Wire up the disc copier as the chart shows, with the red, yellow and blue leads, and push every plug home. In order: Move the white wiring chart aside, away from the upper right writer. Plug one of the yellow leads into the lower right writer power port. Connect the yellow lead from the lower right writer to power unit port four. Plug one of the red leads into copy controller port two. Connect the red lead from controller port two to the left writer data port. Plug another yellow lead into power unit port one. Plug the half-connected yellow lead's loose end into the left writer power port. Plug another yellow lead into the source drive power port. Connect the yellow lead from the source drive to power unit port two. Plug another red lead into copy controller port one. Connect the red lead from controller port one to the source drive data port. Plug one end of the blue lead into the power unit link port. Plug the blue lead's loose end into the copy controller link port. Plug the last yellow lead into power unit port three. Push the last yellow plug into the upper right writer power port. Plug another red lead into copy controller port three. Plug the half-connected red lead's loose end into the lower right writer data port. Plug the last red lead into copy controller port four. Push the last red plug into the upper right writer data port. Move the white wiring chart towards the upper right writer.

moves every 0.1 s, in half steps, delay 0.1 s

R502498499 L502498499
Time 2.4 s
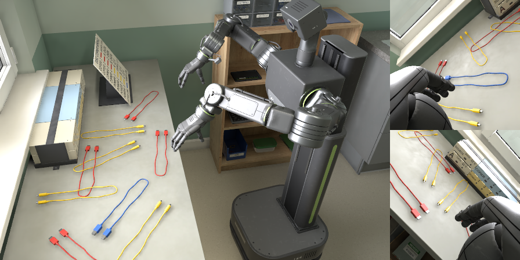C538 R499694582500600500404500472081t513490603i518589604m503590605r489590602l476588586e547659660 L494688475500600500596500528081t513510603i518411604m503410605r489410602l476412586e576640433

R502494499 L502496501
R502484501e498486499 L502486501e498486501
R502470501e500470500 L502470501e498472499
R502456501e498454499 L502454499e500456500
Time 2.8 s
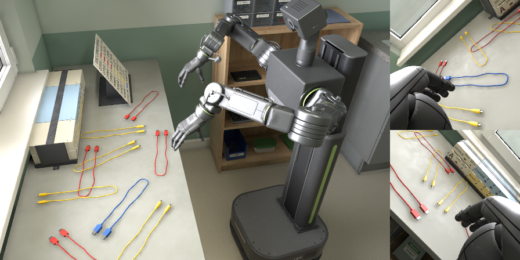C538 R499693582500600500404500472081t513490603i518589604m503590605r489590602l476588586e547658660 L494686475500600500596500528081t513510603i518411604m503410605r489410602l476412586e576639433

R504444499e499448498 L504444499e500450500
R502438499e499446498 L504438499e499448502
R502442499e499450498 L502442499e499450502
R502452501e498454499 L502452499e498454501
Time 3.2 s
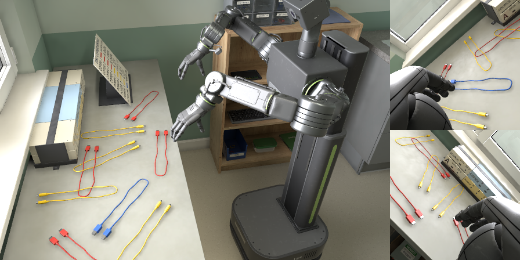C538 R499683582500600500404500472081t513490603i518589604m503590605r489590602l476588586e547649660 L494676475500600500596500528081t513510603i518411604m503410605r489410602l476412586e576630433

R502452501e498452499 L502452499e498454499
R502450501e498448499 L502450501e498452499
R502446499e498446499 L502446499e498450501
R504450499e498448499 L502450499e498450501
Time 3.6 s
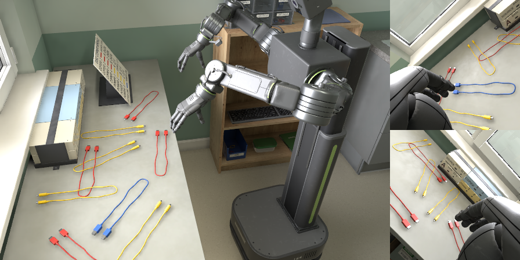C538 R499674582500600500404500472081t513490603i518589604m503590605r489590602l476588586e547640660 L494667475500600500596500528081t513510603i518411604m503410605r489410602l476412586e576621433

R504450499e498448499 L502448499e498450501
R502450499e498448499 L502450501e498450501
R502448501e498450499 L502450501e498450501
R502456501e498450499 L502456499e498452499
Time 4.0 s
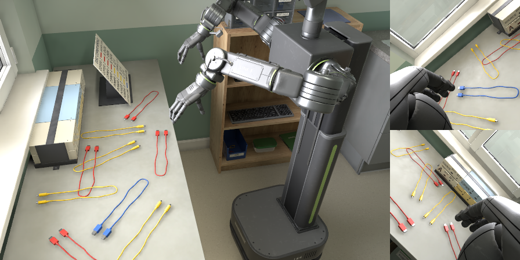C538 R499664582500600500404500472081t513490603i518589604m503590605r489590602l476588586e547631660 L494658475500600500596500528081t513510603i518411604m503410605r489410602l476412586e576612433

R502468501e500460500 L502468499e498460499
R502482499
R502492499 L504494501
hold
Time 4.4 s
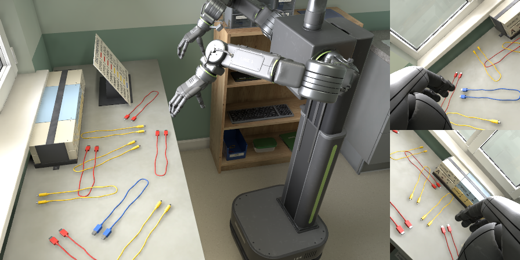C538 R499659582500600500404500472081t513490603i518589604m503590605r489590602l476588586e547624660 L494653475500600500596500528081t513510603i518411604m503410605r489410602l476412586e576605433

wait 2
E498501
L502498499 E483505
E454514
E420525
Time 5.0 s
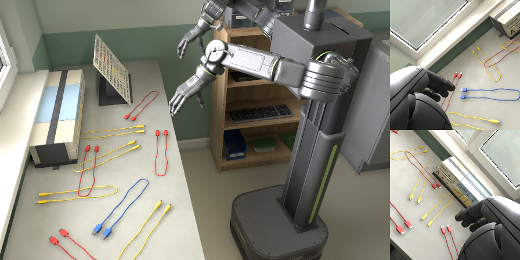C538 R499659582500600500404500472081t513490603i518589604m503590605r489590602l476588586e547624660 L494653475500600500596500528081t513510603i518411604m503410605r489410602l476412586e576605433

E391534
E375539
E375539
E390534
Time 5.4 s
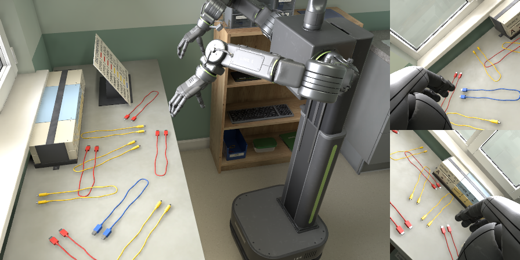C538 R499659582500600500404500472081t513490603i518589604m503590605r489590602l476588586e547624660 L494653475500600500596500528081t513510603i518411604m503410605r489410602l476412586e576605433

E420525
E454514
hold
hold
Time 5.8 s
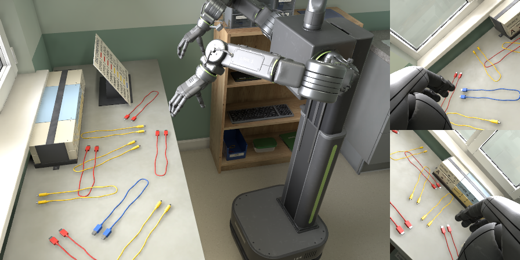C538 R499659582500600500404500472081t513490603i518589604m503590605r489590602l476588586e547624660 L494653475500600500596500528081t513510603i518411604m503410605r489410602l476412586e576605433

hold
hold
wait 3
L500500504501502502500
L498506513504504502500
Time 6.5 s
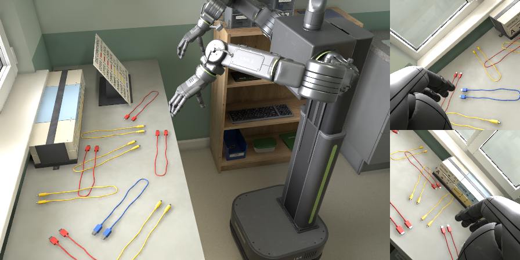C538 R499659582500600500404500472081t513490603i518589604m503590605r489590602l476588586e547624660 L494653475500600500596500528081t513510603i518411604m503410605r489410602l476412586e576605433

L494512525508506505500e486520500
L491518539510508505500e478530499
L488522552516512507500e474540500
L486528565520514509500e471548502
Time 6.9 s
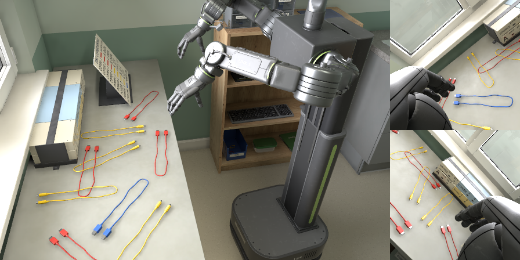C538 R499659582500600500404500472081t513490603i518589604m503590605r489590602l476588586e547623660 L492655480498600505597501524081t513510603i518411604m503410605r489410602l476412586e574607433

L485530575526516512500e469564500
L487530586532516513500e469574500
L490526593537516515500e471584502
L492524597543516516500e473592505
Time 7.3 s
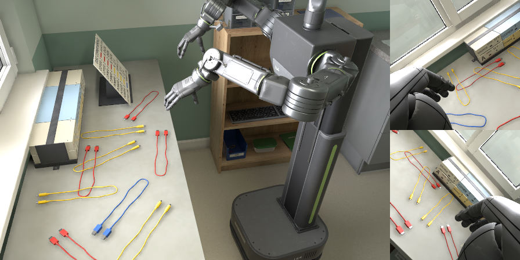C538 R499659582500600500404500472081t513490603i518589604m503590605r489590602l476588586e547623660 L489661495492597521599504515081t513510603i518411604m503410605r489410602l476412586e568618433

L494518597548516517500e477606505
L498510593554514518500e486616508
L500500584561508519500e496628512
L503492569566504520500e508634516
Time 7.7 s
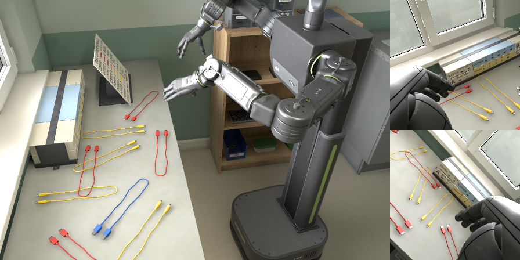C538 R499659582500600500404500472081t513490603i518589604m503590605r489590602l476588586e547624660 L487663514486585550599511507081t513510603i518411604m503410605r489410602l476412586e564635434

L504488552568500522500e522640520
L506490536560500529500e536644525
L510500527548502539500e546648540
L518510522533500550500e558650551
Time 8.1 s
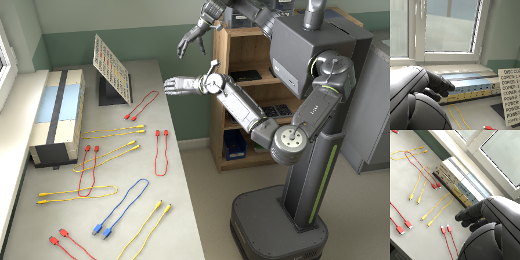C538 R499659582500600500404500472081t513490603i518589604m503590605r489590602l476588586e547624660 L487660525477557578597522512081t513510603i518411604m503410605r489410602l476412586e567660437

L526520512521496557500e574648562
L532526499513488560500e590640569
L537534480505478558500e606628576
L543542464499470555500e620614581
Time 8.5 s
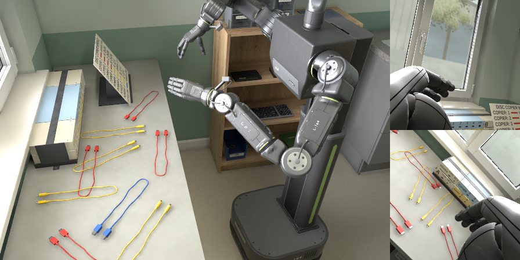C538 R499659582500600500404500472081t513490603i518589604m503590605r489590602l476588586e547624660 L491663527458536583583552520081t513510603i518411604m503410605r489410602l476412586e579685447

L550552452490464548500e633596585
L560562444482460544500
L566570440473458536500
L573578439466458528500
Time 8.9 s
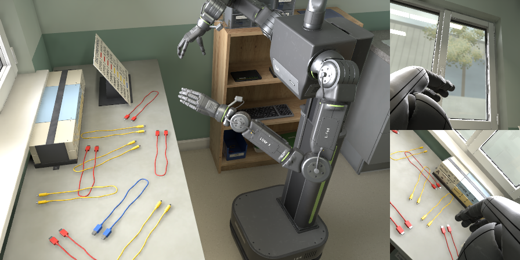C538 R499659582500600500404500472081t513490603i518589604m503590605r489590602l476588586e547623660 L499672517432525569558575530081t513510603i518411604m503410605r489410602l476412586e602703461

L577582443459460521500
L584584450453462515500
L588584460450468510500e628490578
L590582468447472505500e619478575
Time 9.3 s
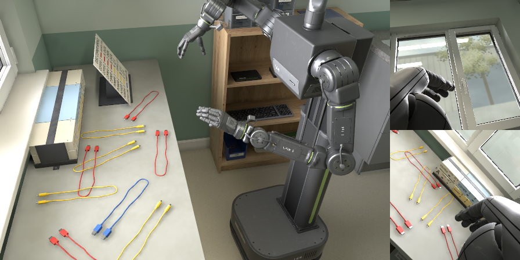C538 R499659582500600500404500472081t513490603i518589604m503590605r489590602l476588586e547623660 L513687506414530542541589521081t513510603i518411604m503410605r489410602l476412586e628708475

L590578478445478499500e608470568
L586572482446482496500e595464559
L580564488451488493500e581460551
L574556490457492491500e568460542
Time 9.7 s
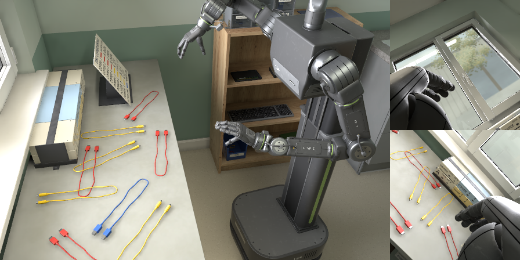C538 R499659582500600500404500472081t513490603i518589604m503590605r489590602l476588586e547623660 L529701501410540518540592495081t513510603i518411604m503410605r489410602l476412586e648703488

L564546493461496491500e557464535
L553538495469498491500
L540528496477498493500
L528520497485500495500
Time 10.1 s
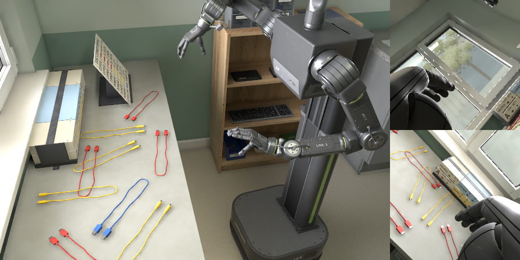C538 R499659582500600500404500472081t513490603i518589604m503590605r489590602l476588586e547623660 L540710500412548506545586476081t513510603i518411604m503410605r489410602l476412586e660696495

L515510498
hold
hold
hold
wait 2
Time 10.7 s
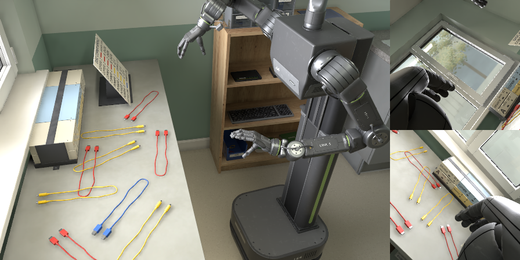C538 R499659582500600500404500472081t513490603i518589604m503590605r489590602l476588586e547623660 L542712499413549503546584472081t513510603i518411604m503410605r489410602l476412586e662694496

L503498498
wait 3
B501499501
B504492506
B510480515
B517467524
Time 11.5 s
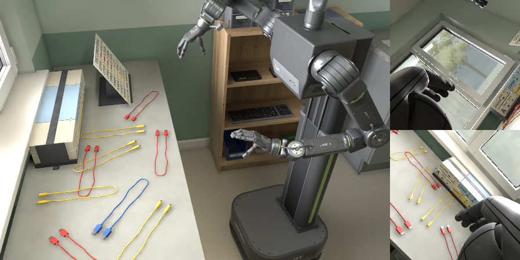C538 R498659582500600500404500471081t513490603i518589604m503590605r489590602l476588586e545623661 L542712499413549503546584472081t513510603i518411604m503410605r489410602l476412586e662694497

B523457531
B526450536
B527449537
B526451536
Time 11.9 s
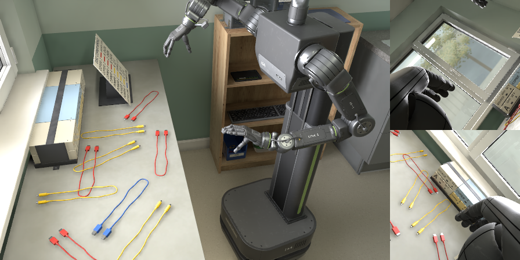C538 R481659586500600500407500463081t513490603i518589604m503590605r489590602l476588586e522624668 L533712508413549495549584476081t513510603i518411604m503410605r489410602l476412586e652694515

B523457532
B518467525
B511479515
B504490507
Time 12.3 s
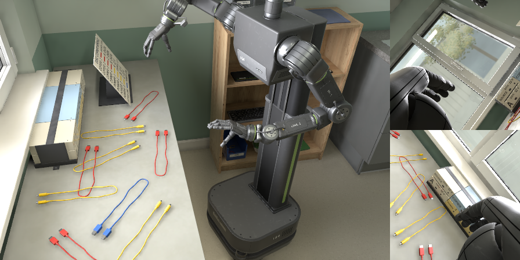C538 R462660588501600500411501454081t513490603i518589604m503590605r489590602l476588586e495623673 L521712515414550487551584481081t513510603i518411604m503410605r489410602l476412586e640694534

B502491506
B505481513
B510468523
B513457530
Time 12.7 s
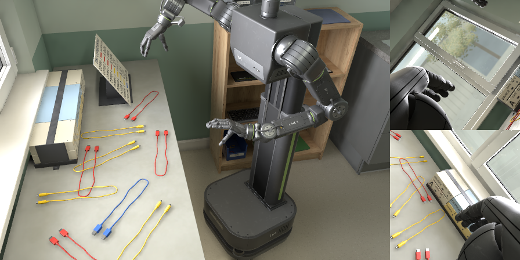C538 R460658587499600501413500451081t513490603i518589604m503590605r489590602l476588586e488623675 L520712516414549484551584483081t513510603i518411604m503410605r489410602l476412586e637694540

B515450535
B516447537
B516449536
B514454532
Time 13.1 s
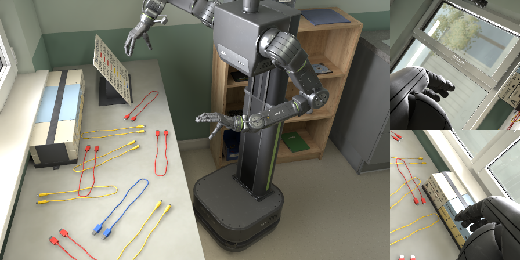C538 R441659591501600500418500443081t513490603i518589604m503590605r489590602l476588586e463623680 L509712526417549475553584488081t513510603i518411604m503410605r489410602l476412586e625694561

B511463526
B507474519
B504487509
hold
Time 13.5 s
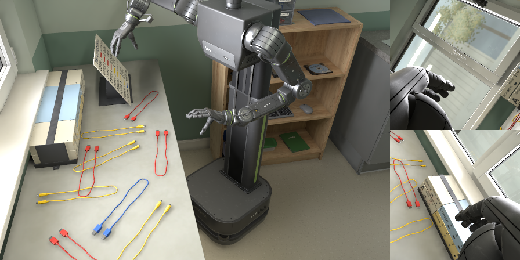C538 R428660592501600500423501436081t513490603i518589604m503590605r489590602l476588586e442623681 L501712533419550469554584492081t513510603i518411604m503410605r489410602l476412586e614694576

hold
hold
hold
hold
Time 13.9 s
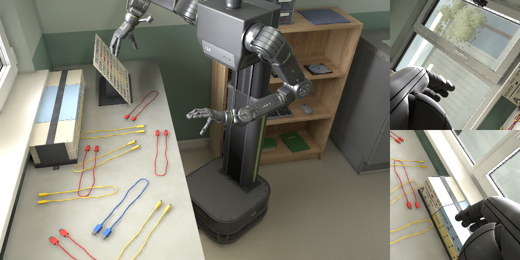C538 R429659591500600500423500436081t513490603i518589604m503590605r489590602l476588586e441623682 L502712532419549469554584493081t513510603i518411604m503410605r489410602l476412586e613694577

hold
hold
hold
R502496498
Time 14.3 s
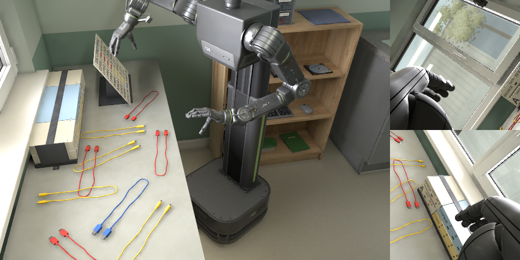C538 R428659592500600500423500436081t513490603i518589604m503590605r489590602l476588586e441623682 L501712533419549468554584492081t513510603i518411604m503410605r489410602l476412586e613694577

R489486494499500506500
R461458485495500519500
R427416472489500538500
R393366461484502557500e486476472
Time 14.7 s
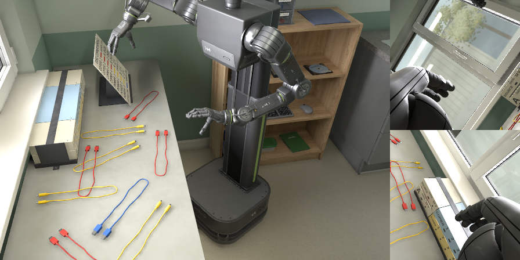C538 R425656590496600499423496436081t513490603i518589604m503590605r489590602l476588586e441622681 L501712533419549468554584492081t513510603i518411604m503410605r489410602l476412586e613694577

R373310458480504572500e480472460
R363256463476508584500e477470451
R370210481473516595500e476466443
R385178513470526597500e476464435
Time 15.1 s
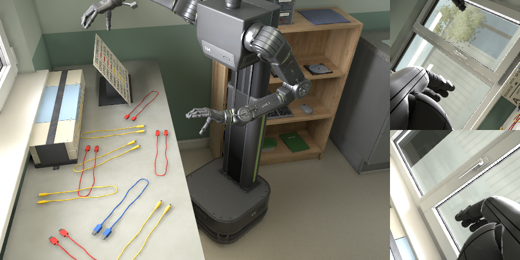C538 R402625583457590489431459440081t513490603i518589604m503590605r489590602l476588586e438617675 L501712533419549468554584493081t513510603i518411604m503410605r489410602l476412586e613694577

R407166552469536593500e477464427
R423182594467546582500e479470422
R430226633467554565500e480476420
R427292662470562545500e482484420
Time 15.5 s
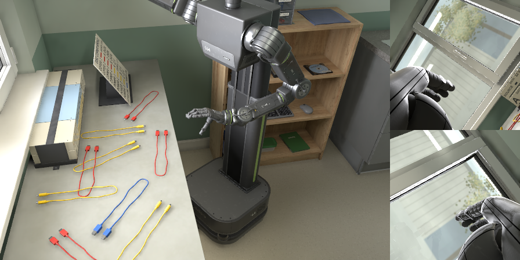C538 R381565590415551489456418462081t513490603i518589604m503590605r490590602l476588586e434610661 L501712533419549468554584493081t513510603i518411604m503410605r489410602l476412586e613694577

R416368674475564522500e482494418
R407442665482560501500e484502419
R399506640488554484500e487506425
R401554609496546472500e490510435
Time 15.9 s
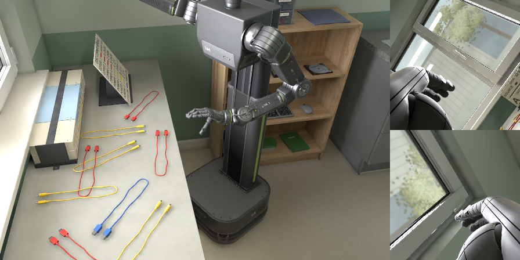C538 R366535620408536515462408491081t513490603i518589604m503590605r490590602l476588586e431607646 L501712533419549468554584493081t513510603i518411604m503410605r489410602l476412586e613694577

R412580577501536465500e494510442
R428584549505526467500e495510454
R449572526506518473500e497508464
R469548513505512481500e501506478
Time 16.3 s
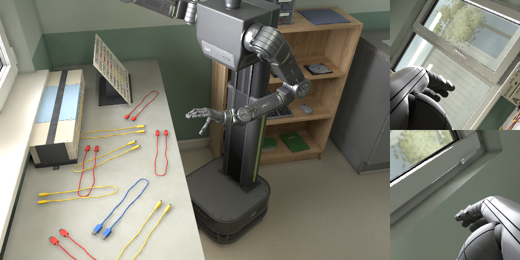C538 R349548637423553534444417503081t513490603i518589604m503590605r490590602l476588586e430609636 L501712533419549468554584493081t513510603i518411604m503410605r489410602l476412586e613694577

R489526506e498504488
hold
hold
R504498499
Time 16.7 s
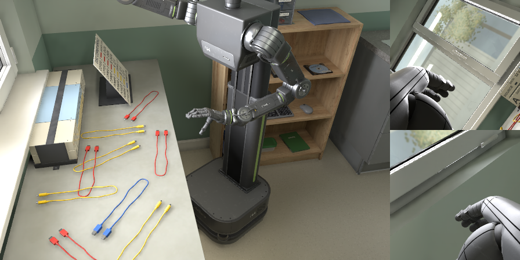C538 R345555639429559539438422504081t513490603i518589604m503590605r490590602l476588586e429609633 L501712533419549468554584493081t513510603i518411604m503410605r489410602l476412586e613694577

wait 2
R507496503
R512490510
R518482524496502503500e503498495
R526476541495504505500e501492490
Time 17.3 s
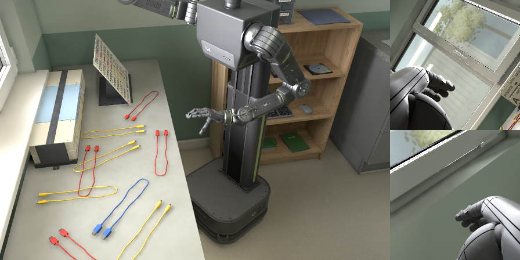C538 R345554640429559539438422504081t513490603i518589604m503590605r490590602l476588586e429609633 L501712533419549468554584493081t513510603i518411604m503410605r489410602l476412586e613694577

R532474556493508505500e502492486
R537476573490512501500e506490489
R540486591488514500500e504486489
R540504607483514494500e506488487
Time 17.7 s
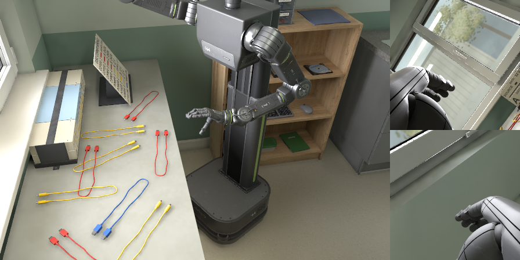C538 R350550649429559539440421510081t513490603i518589604m503590605r490590602l476588586e430608632 L501712533419549468554584493081t513510603i518411604m503410605r489410602l476412586e613694577

R537532618480516489500e506488483
R534562622479516479500e507488481
R527596617478514471500e507490479
R519632604476510461500e507490477
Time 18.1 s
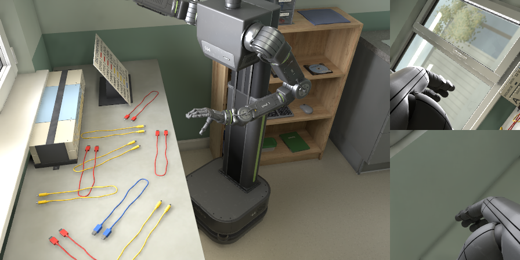C538 R356555670436568537437427525081t513490603i518589604m503590605r490590602l476588586e431606629 L501712533419549468554584493081t513510603i518411604m503410605r489410602l476412586e613694577

R512666583475504451500e508492473
R508692555476498443500e506490475
R507712521477488437500e508494471
R510720486478480434500e508496469
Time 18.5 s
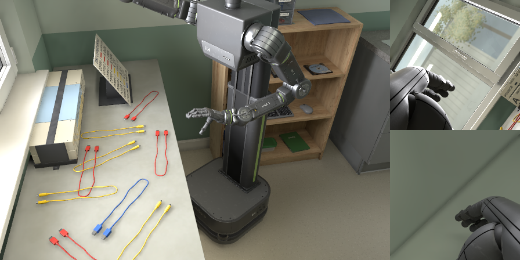C538 R359584687458587526421451536081t513490603i518589604m503590605r490590602l476588586e432605625 L501712533419549468554584492081t513510603i518411604m503410605r489410602l476412586e613694577

R515720453480472432500e510496468
R522708426482464434500e510496470
R529690409485458436500e510496472
R536666402487456441500e508498475
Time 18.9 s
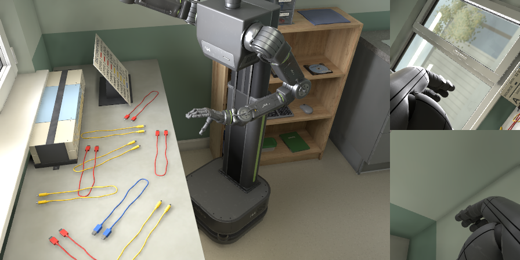C538 R362625680494599510404492525081t513490603i518589604m503590605r490590602l476588586e434604618 L501712533419549468554584493081t513510603i518411604m503410605r489410602l476412586e613694577

R542642401489456449500e507498477
R543616407490458457500e507498479
R539590420491464465500e506498483
R533564437492472475500e504500487
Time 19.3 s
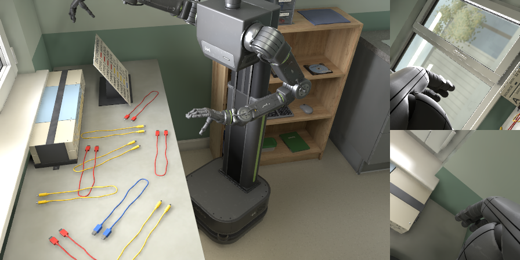C538 R369654662525597506403525497081t513490603i518589604m503590605r490590602l476588586e435604613 L501712533419549468554584493081t513510603i518411604m503410605r489410602l476412586e613694577

R524542458493480483500e505500491
R515520478e502500498
hold
hold
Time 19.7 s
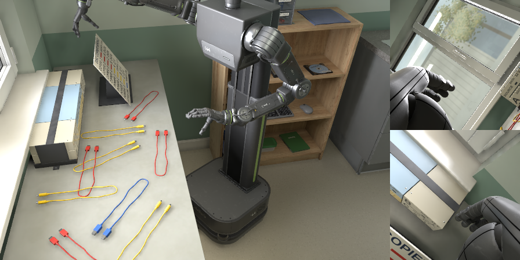C538 R374663653537593507409537482081t513490603i518589604m503590605r490590602l476588586e436604611 L501712533419549468554584493081t513510603i518411604m503410605r489410602l476412586e613694577

R504498499500500500500
hold
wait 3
R504494499
R506494499
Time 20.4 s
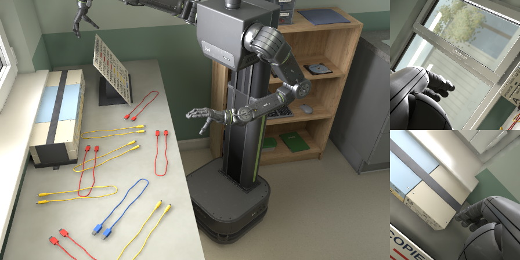C538 R374663653537593507409538482081t513490603i518589604m503590605r490590602l476588586e436604611 L501712533419549468554584493081t513510603i518411604m503410605r489410602l476412586e613694577

hold
hold
hold
R510522503t500502501i500498501m500497500r500497500l500498501e503492504
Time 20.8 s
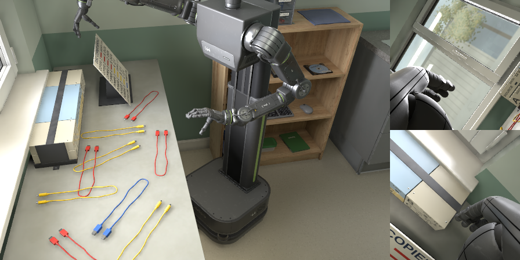C538 R375663653537593507409538482081t513490603i518589604m503590605r490590602l476588586e436603611 L501712533419549468554584493081t513510603i518411604m503410605r489410602l476412586e613694577

R516542502t500508501i500492501m500492500r500492500l500494503e503492504
R514536502t500511501i500488501m500488500r500488500l500492504e500496502
Rt500512500i500488500m500488500r500488500e500500498
R504502499t500512500i500489500m500488500r500488500l500494503
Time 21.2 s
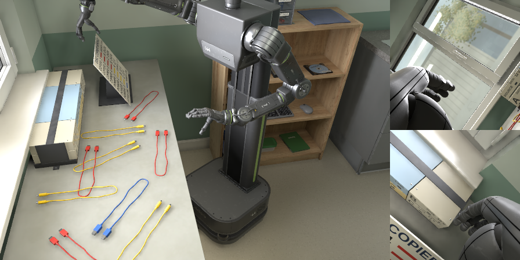C538 R376669653537593507409538482068t513499605i518579606m503580605r490580602l476581589e437602612 L501712533419549468554584493081t513510603i518411604m503410605r489410602l476412586e613694577

Rt500505500i500501500m500496500r500494500l501493502
Rt500514500i500493500m500496500r500494500l501491502
Rt500503500i500498500r500498500l500496501
Rt500502500i500496500m500495500r500497500l500497500
